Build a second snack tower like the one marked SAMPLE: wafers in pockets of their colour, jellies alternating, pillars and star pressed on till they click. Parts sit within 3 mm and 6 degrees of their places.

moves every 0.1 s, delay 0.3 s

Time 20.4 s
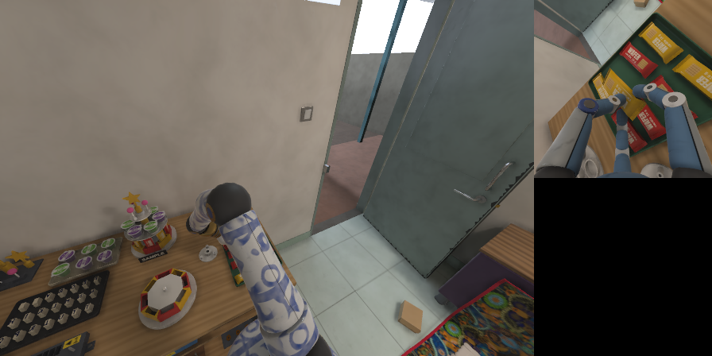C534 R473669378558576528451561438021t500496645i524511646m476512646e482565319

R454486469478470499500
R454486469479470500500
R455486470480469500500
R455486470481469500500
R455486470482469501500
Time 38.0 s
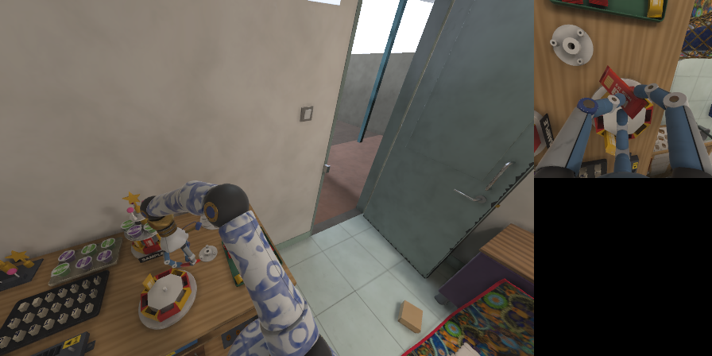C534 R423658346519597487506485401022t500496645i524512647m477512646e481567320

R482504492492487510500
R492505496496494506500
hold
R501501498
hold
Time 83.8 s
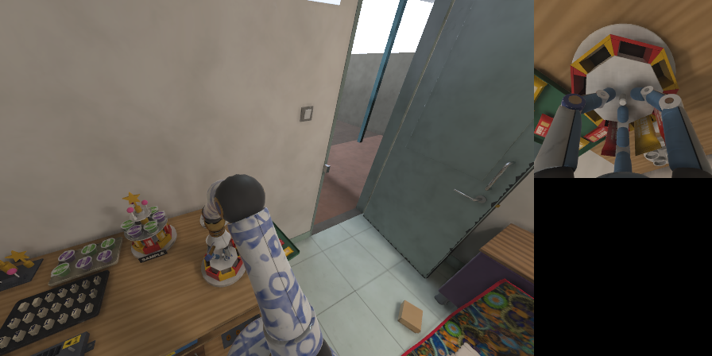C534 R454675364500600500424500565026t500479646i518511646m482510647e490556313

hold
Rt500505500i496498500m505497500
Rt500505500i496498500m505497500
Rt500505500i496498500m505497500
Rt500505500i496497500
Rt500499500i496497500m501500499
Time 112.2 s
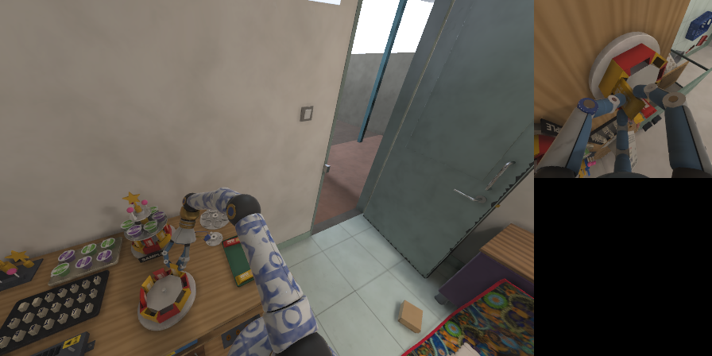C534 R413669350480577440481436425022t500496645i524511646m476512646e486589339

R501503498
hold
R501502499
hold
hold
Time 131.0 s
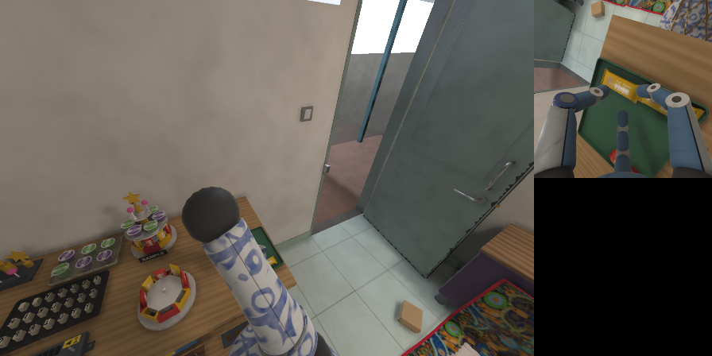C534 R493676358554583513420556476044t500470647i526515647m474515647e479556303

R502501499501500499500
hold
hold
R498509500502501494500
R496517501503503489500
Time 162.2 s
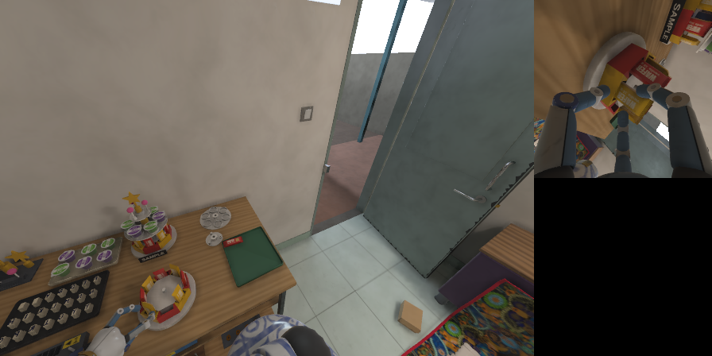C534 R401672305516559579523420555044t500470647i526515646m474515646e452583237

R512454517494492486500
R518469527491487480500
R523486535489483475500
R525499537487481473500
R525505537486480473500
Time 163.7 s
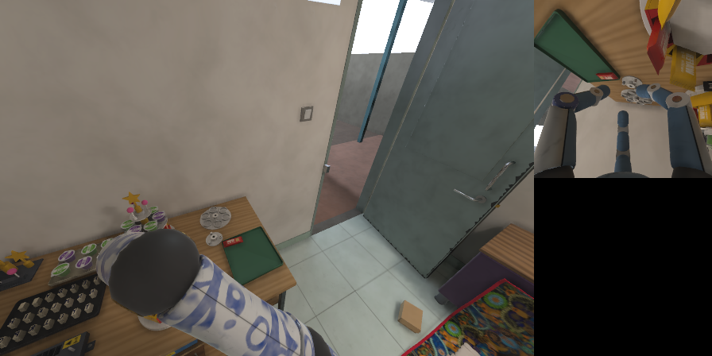C534 R431656351527578556410500544044t500470647i526515646m474515646e468555278

R525509537482474482500
R525509537482473483500
R525512537482473484500
R525517536482473485500
R522529532484476487500
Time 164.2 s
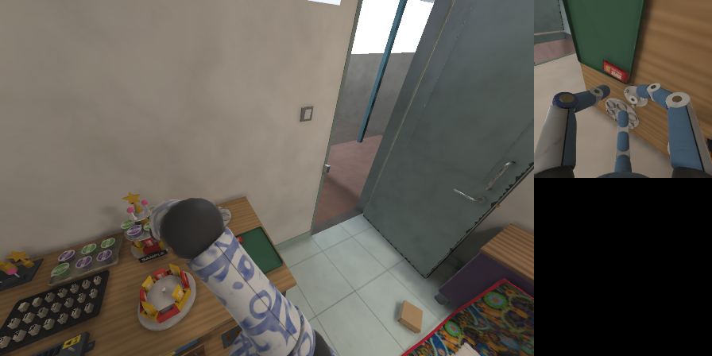C534 R444660371533584544409540492044t500470647i526515646m474515646e472558296

R518538525487480490500
R511535514492488494500
R505524504498495498500
R501512499
R500504498
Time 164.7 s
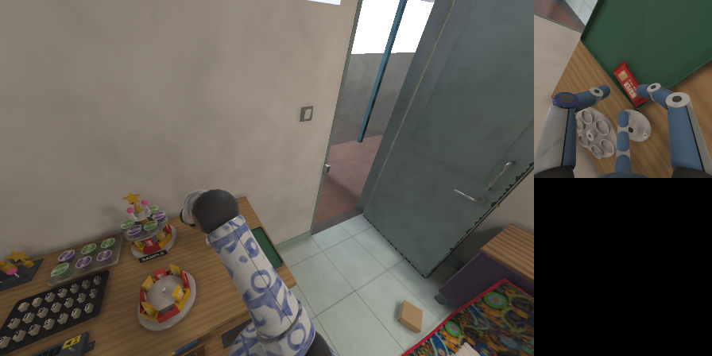C534 R455675388537587533434550444044t500470647i526515646m474515646e475568316

hold
hold
R501509502
R501516504499499500500
R502512500
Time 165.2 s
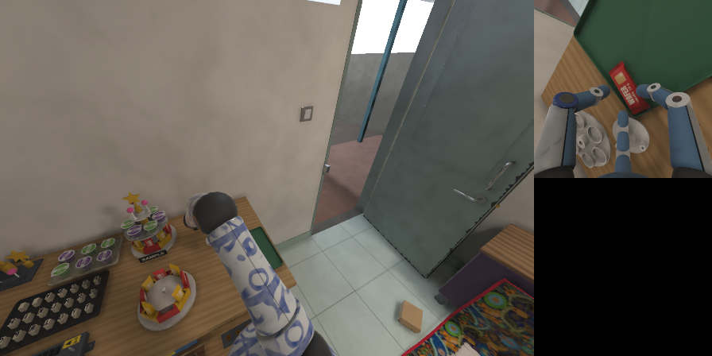C534 R456679389537587534436550442044t500470647i526515646m474515646e474572319

R504504492
R506502487m499503502
R505502487m499503502
R503502492
R501503498
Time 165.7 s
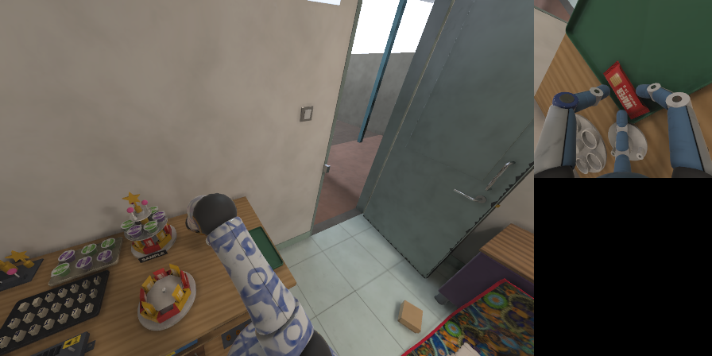C534 R456684389537587533436549441043t500470647i526515646m475513646e473574320

R500505501m500500499
R501505500
hold
hold
R501502499
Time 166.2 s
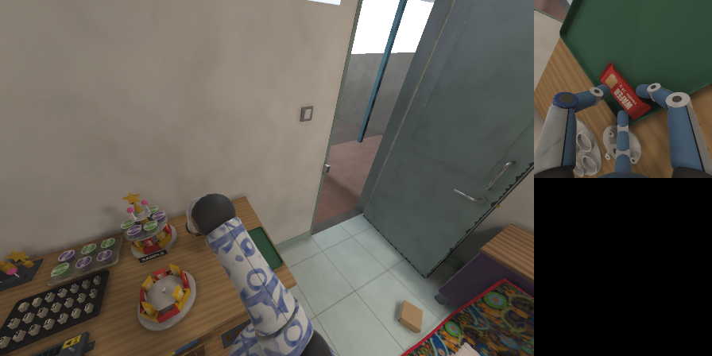C534 R457685387537587533436549441044t500470647i526515646m475514646e473573319

Rt500503500i498499500m501501501
Rt500505500i496498500m503499501
Rt500505500i496498500
Rt500505500i496498500m504499500
Rt500505500i500501500m501502500
Rt500505500i500501500
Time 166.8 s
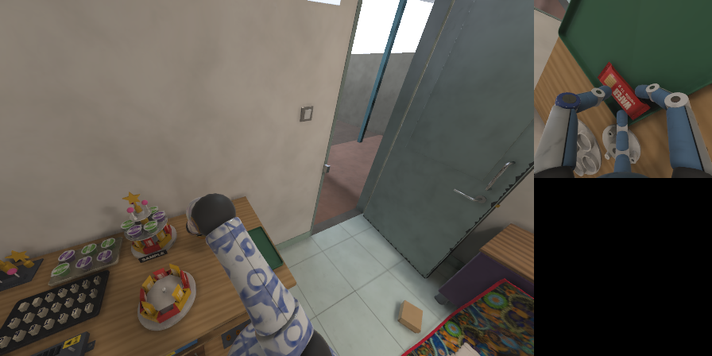C534 R457685386536587533436549441039t500474647i524514647m475513647e473573319

Rt500505500
Rt500505500
Rt500505500
Rt500505500
Rt500505500
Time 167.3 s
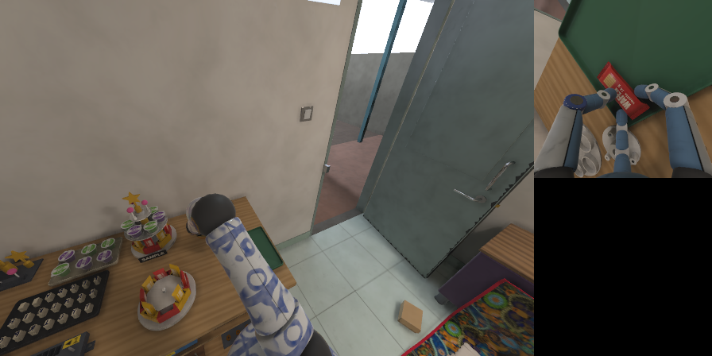C534 R457686386537587533436549441033t500481647i524513647m475512647e473573319

Rt500505500
Rt500505500
Rt500505500
Rt500505500
Rt500502499i497499499m503500499
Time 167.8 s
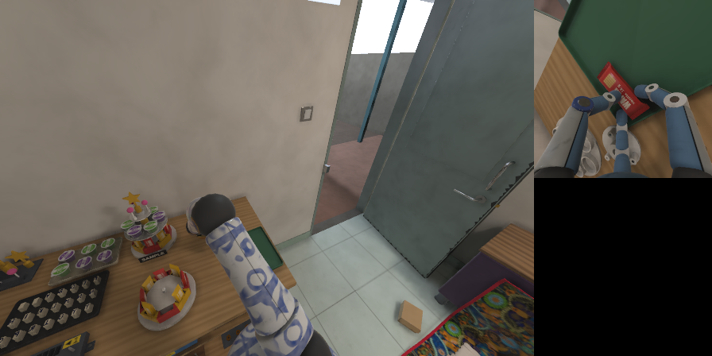C534 R457686386537587533436549441028t500489647i524513647m475512647e473573319

Rt500504497i494497498m506498498
hold
Rt500504498i494497498m506498498
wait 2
R501495499
R500487498500501501500
R498472494502503503500
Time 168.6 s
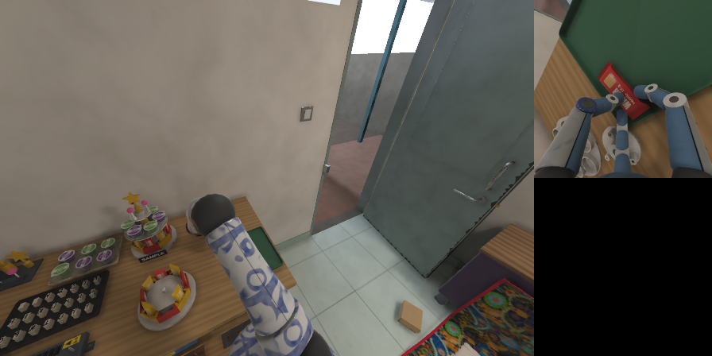C534 R457685387537587533436550441024t500493646i524513646m476512646e472573319

R496461488504505505500
R489459476508512512500
R483462464511518519500
R480465457512522523500
R479469455511523525500
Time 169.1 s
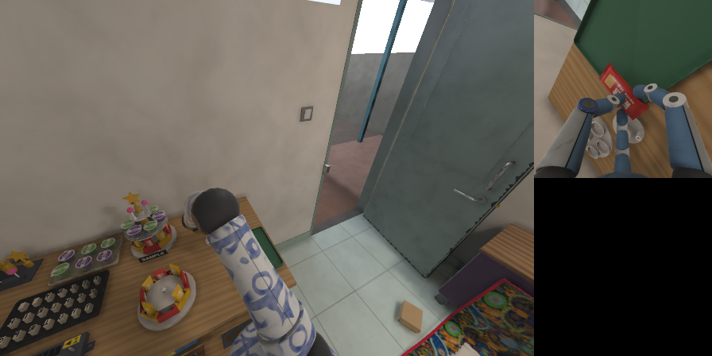C534 R455672383533588535430548447022t500495645i524512646m477512646e476566314

R479472455510523526500
R479473455508523526500
R478473454507524527500
R478473455505523527500
R478473454504522527500
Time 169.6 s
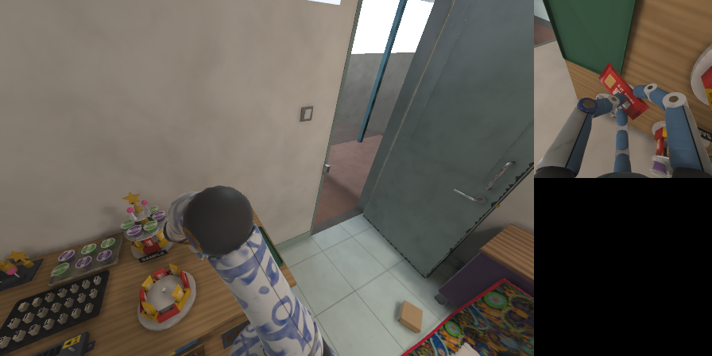C534 R443655361509589545402515490022t500495645i524512646m477512646e486548291

R479473454503522528500
R479474455501522529500
R479475455500521530500
R479481455499520530500
R480490456497519529500
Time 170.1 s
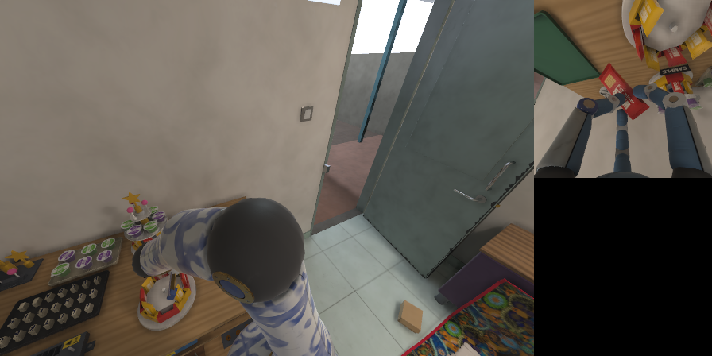C534 R430640337484582555412463530022t500495645i524512646m477512646e500540275

R484513464497515523500
R489535475497510517500
R494548486498505510500
R500549494
R502539498
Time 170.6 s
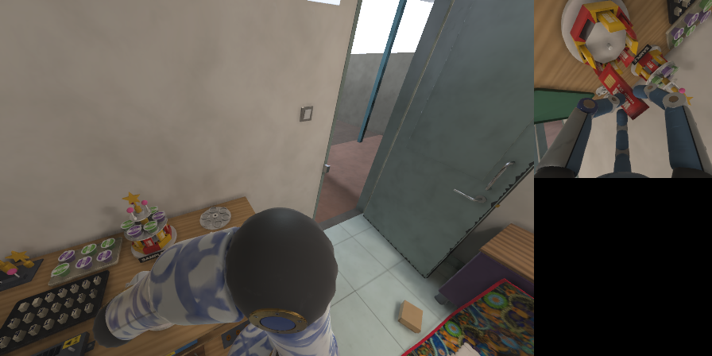C534 R419637316465571561453430554022t500495645i524512646m477512646e505538269

R502527499
R502513499
R502504499
hold
hold
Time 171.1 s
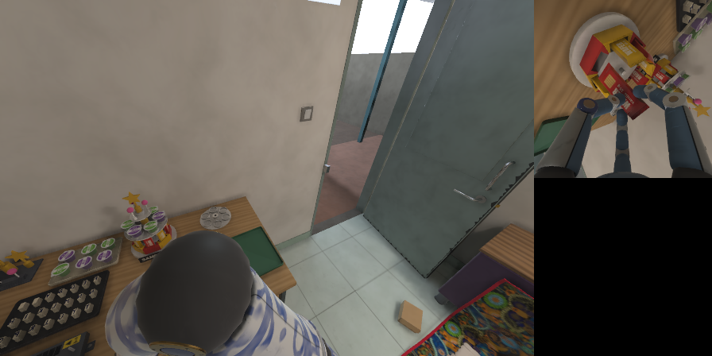C534 R418656314463570561459428556022t500495645i524512646m477512646e487544267

R499507500503504504500
R498514499506506508500
R498514498504504507500
R500509498
R503506499
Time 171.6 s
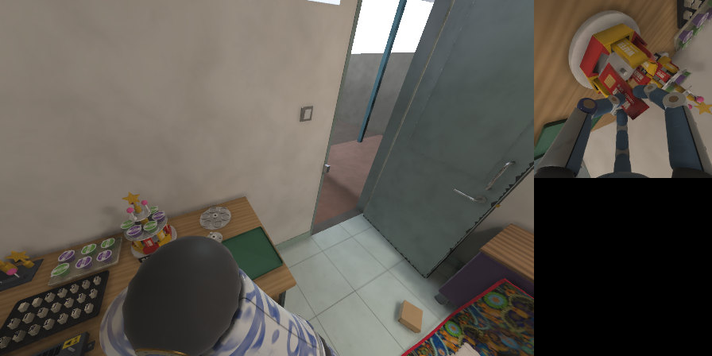C534 R418658314462566564464425556022t500495645i524512646m477512646e484545266

R502505499501500499500e491506498
R497507497505500493500
R493510493507500488500
R498513489505500491500
R504514488
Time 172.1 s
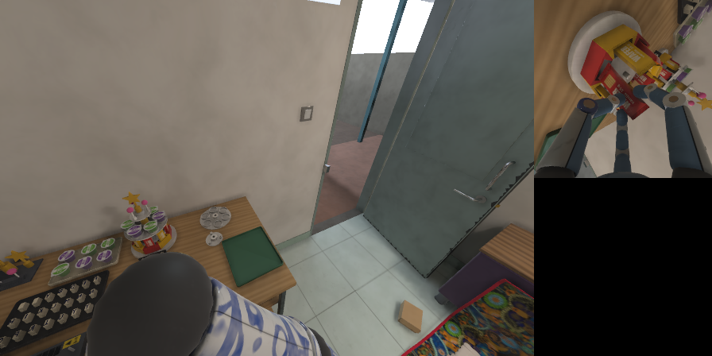C534 R418663314462563568467422554022t500495645i524512646m477512646e477549264

R505513493
R502512497
R501508498
hold
hold
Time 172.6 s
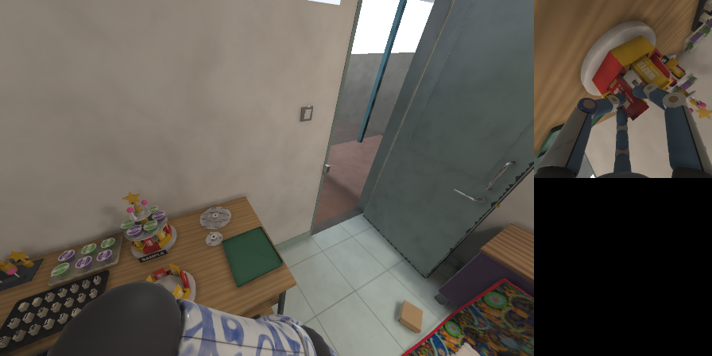C534 R418669310468563571459423549021t500496645i523511646m477511646e470554260

hold
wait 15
R500501498
R500503498
R501504498
R501503499
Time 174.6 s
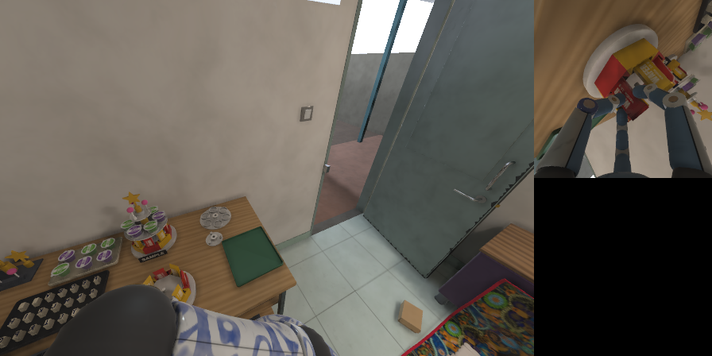C534 R418671310468563571459423549021t500496645i523511646m477511646e468556259

hold
R500502499
hold
hold
hold
Rt500499500i496498499m505499499
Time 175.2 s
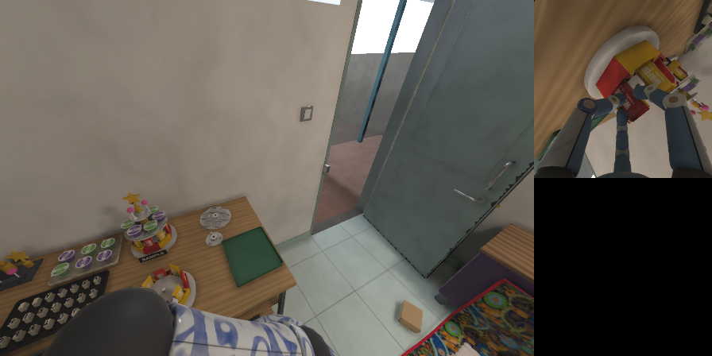C534 R418672310468563571459423549022t500496645i522513646m476512646e467556259

Rt500490502i499500500m503500500
Rt500479502i502502500m499502500
Rt500477501i504502500m498503500
Ri503502500
hold
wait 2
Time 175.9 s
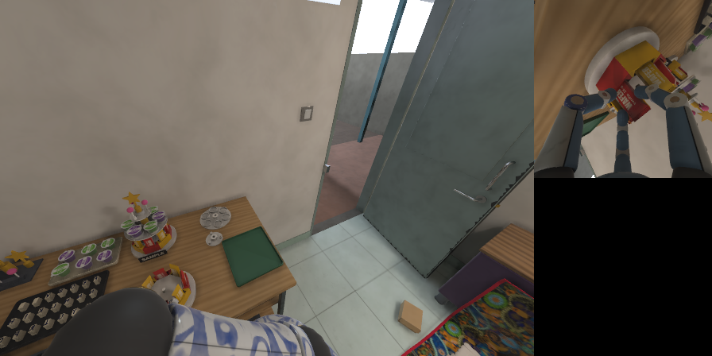C534 R418672310468563571459423549037t500477647i524514646m475514646e467557259

hold
hold
R504498494
R506492491
R504475495499501501500
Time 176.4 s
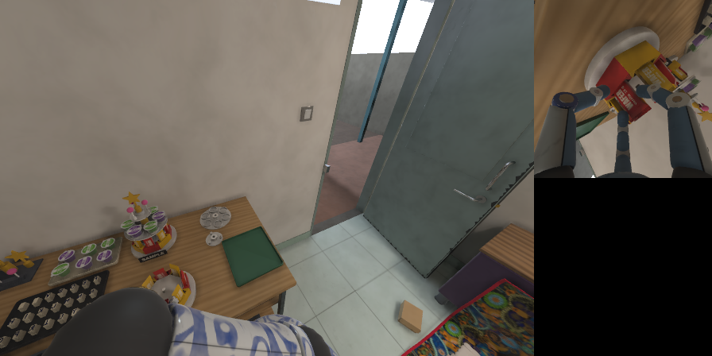C534 R418672310468563571459423549044t500470646i526515646m474515646e467557259

R500458504498502502500
R498451517494505504500
R495454530490508507500
R492461543486512510500
R491468551483515511500
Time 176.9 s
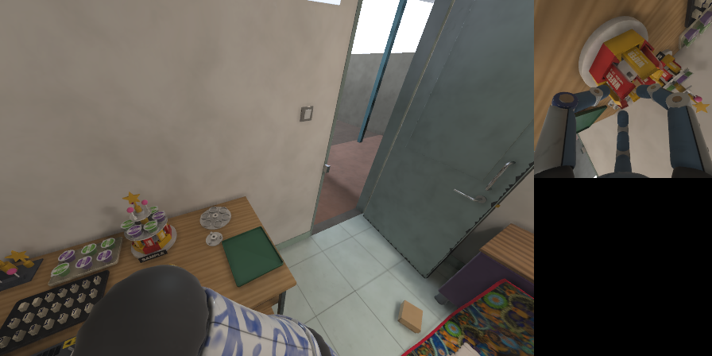C534 R419659310468564570462424552044t500470646i526515646m474515646e477549261

R490472557482517512500
R490474558482517512500
R491475558482518511500
R491475559481519510500
R490476558481519509500
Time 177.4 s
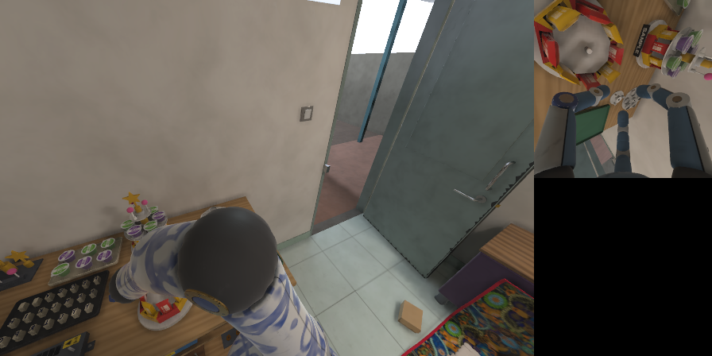C534 R414640336472577557492439579044t500470646i526515646m474515646e493542273

R490477558481519509500
R491480557482520507500
R492483553484519506500
R494492539488514504500
R497501522493509503500
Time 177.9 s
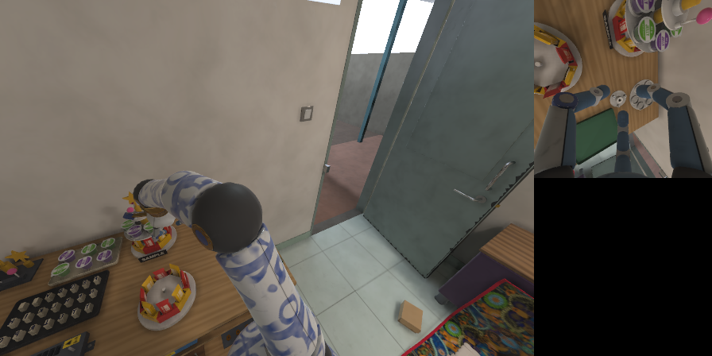C534 R409627367474590536532472591044t500470646i526515646m474515646e489546291

R499503509
R500502501500501501500
hold
hold
hold
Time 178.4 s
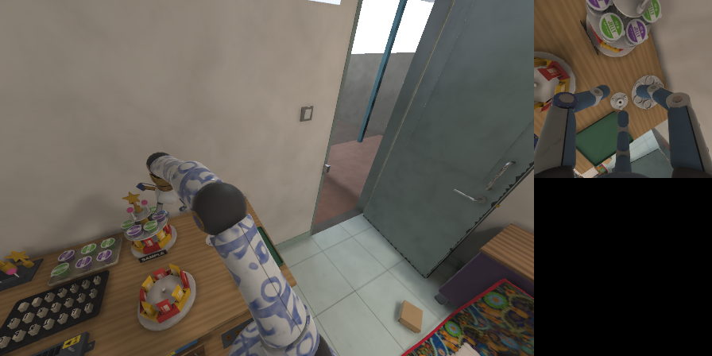C534 R407624383476594526549489586044t500470646i526515646m474515646e481557307

B500502500
B501506500
B502511499
B503516499
B504520499
B504524499
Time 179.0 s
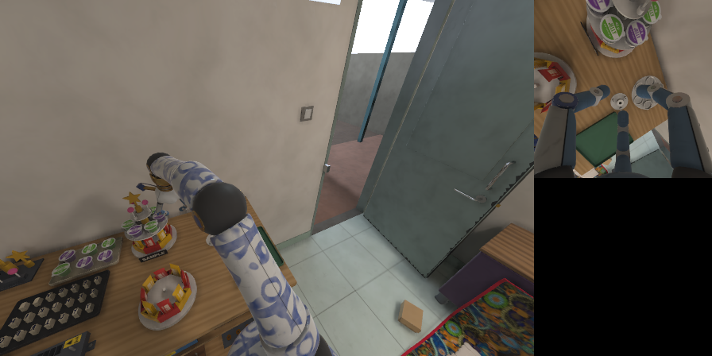C534 R406624383475593526549489586044t500470646i526515646m474515646e481557307

B505529498
B506533498
B506537498
B507540497
B508544497
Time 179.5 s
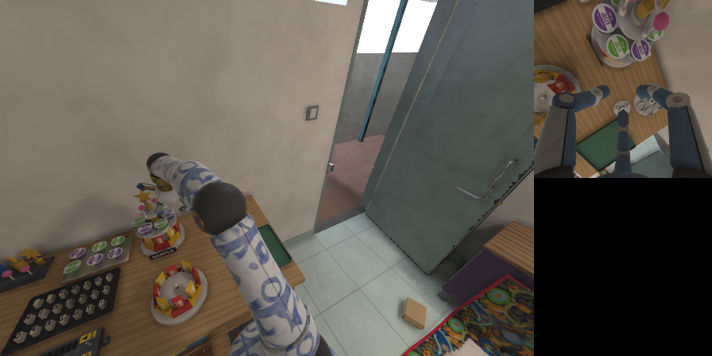C534 R406624382475593526549489586044t500470646i526515646m474515646e481557307

B508547498
B508550498
B510553496
B510556496
B509557497
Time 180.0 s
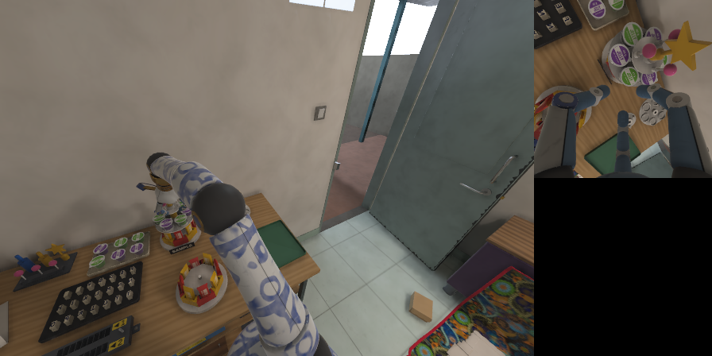C533 R405622385475593527549489586044t500470646i526515646m474515646e477558313

B510559497
B511561496
B511563496
B511563496
B511563496
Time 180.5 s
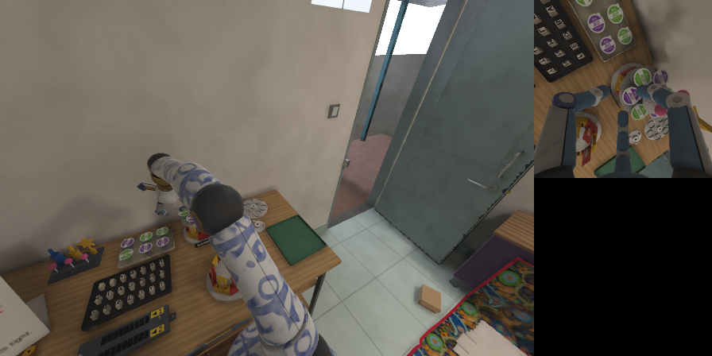C533 R405624386475593526549489586044t500470646i526515646m474515646e477559313

B511563496
B511562496
B511563496
B510561497
B510560497
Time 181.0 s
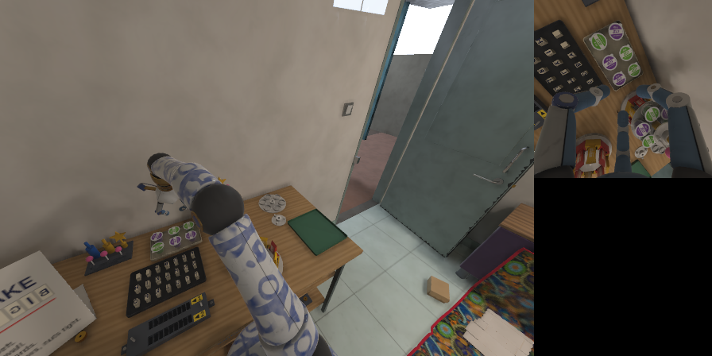C533 R405624386475593526549489586044t500470646i526515646m474515646e478559313

B510559496
B510556496
B510554497
B509551497
B508549497
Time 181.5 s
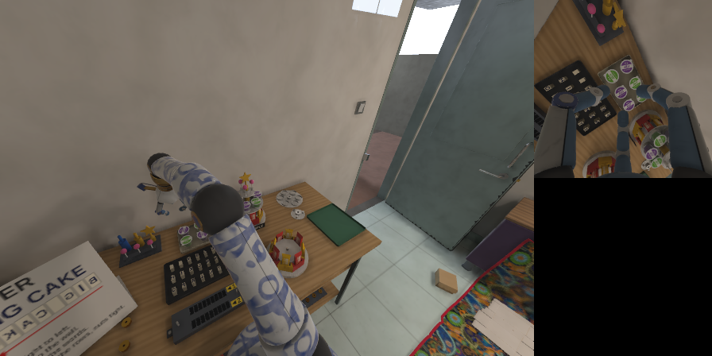C533 R405624386475593526549489586044t500470646i526515646m474515646e478559313

B508546498
B507542498
B507538497
B506535498
B505531499
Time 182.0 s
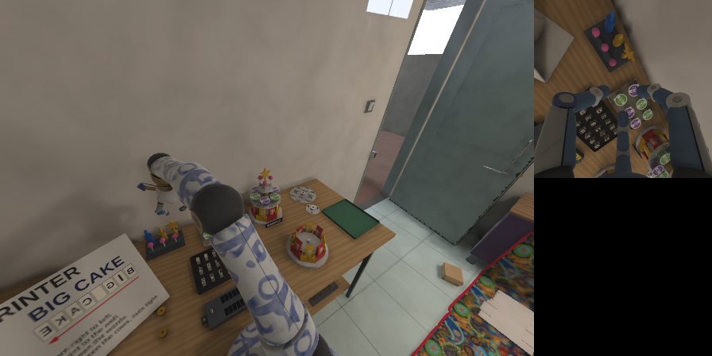C533 R405624386475593526549489586044t500470646i526515646m474515646e478559313

B505527498
B504523498
B503518499
B502513499
B502509500
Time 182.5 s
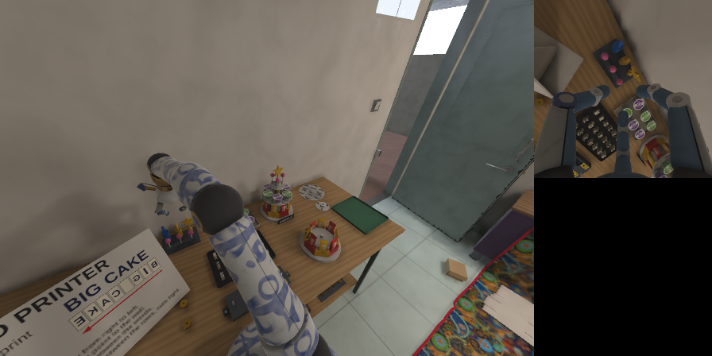C533 R405624386475593526549489586044t500470646i526515646m474515646e478559313

hold
hold
hold
hold
hold
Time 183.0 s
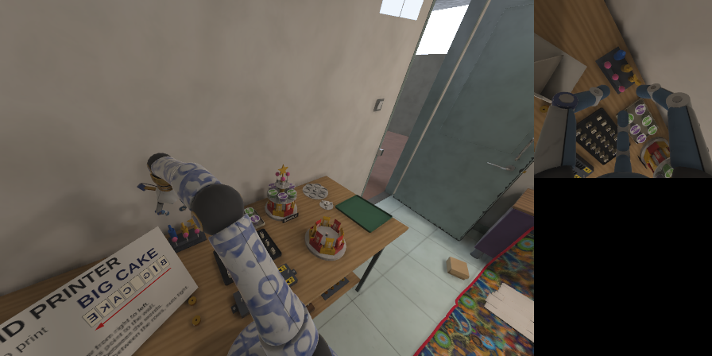C533 R405624386475593526549489586044t500470646i526515646m474515646e478559313

hold
R495506502
R489514504
R480526507
R473536510
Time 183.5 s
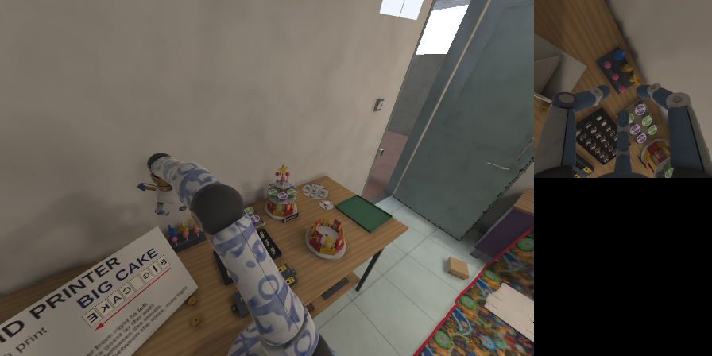C533 R405624386475593526549489586044t500470646i526515646m474515646e477559313

R469542511
R470543511501499500500
R472542511
R474539510
R481531507
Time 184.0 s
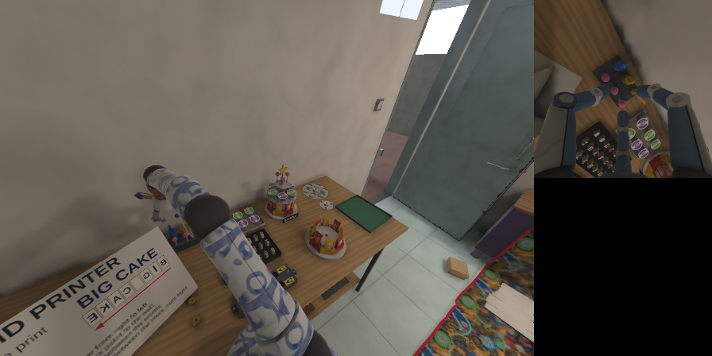C533 R393639390476594526549489586044t500470646i526515646m474515646e468572319

R490520504
R496509502
hold
hold
hold
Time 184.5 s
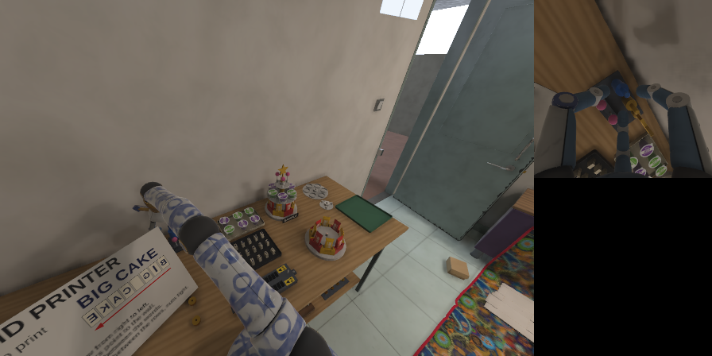C533 R382657394476594526549488587044t500470646i526515646m474515646e458593324

hold
hold
R499499501
hold
hold
hold
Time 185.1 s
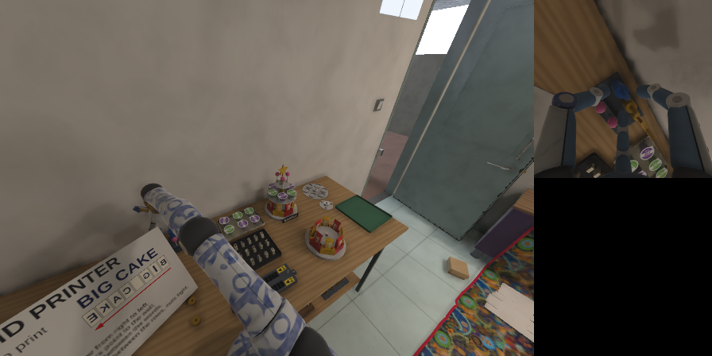C533 R382658394476593526549488587044t500470646i526515646m474515646e458594324

R503511506500500501500
R505522511
R504525508
R502523503
R501523500
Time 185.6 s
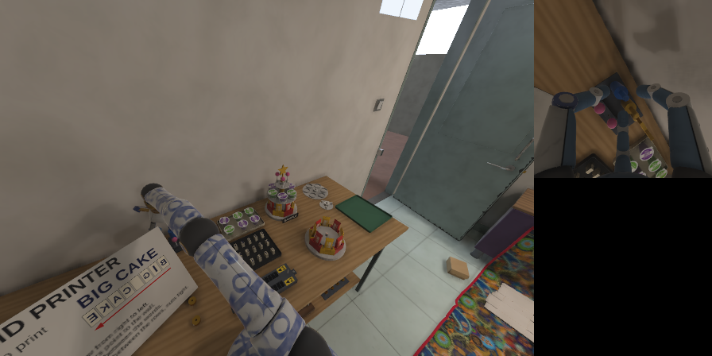C533 R382660396475593526549489587044t500470646i526515646m474515646e458595326

R500523500
R500514500
hold
hold
Rt500502500i498499500m502499500
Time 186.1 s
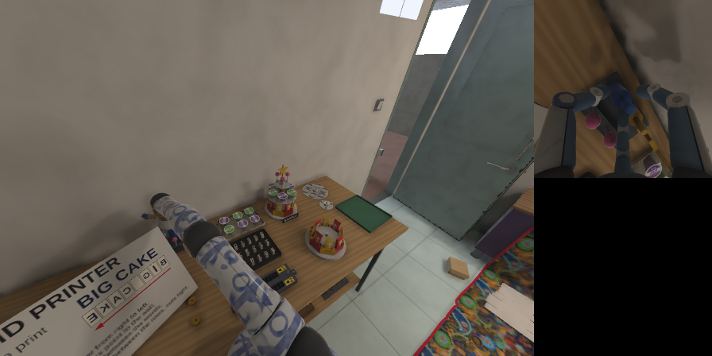C533 R383673398475593526549489587044t500470646i526515646m474515646e457601327

Rt500505500i496498500m504498500
hold
Rt500505500i496498500m504498500
Rt500504500i497498500m503498500
Rt500504500i497498500m503498500
